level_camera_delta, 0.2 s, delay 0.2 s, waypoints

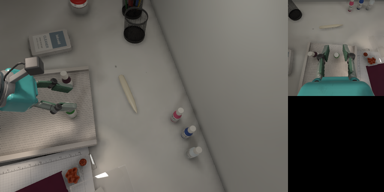R -131 442 194, 67 71 23, 32 0 -95, 41. Camera 571, 12 90 43, 99 -13 0

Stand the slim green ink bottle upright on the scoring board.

R502487501
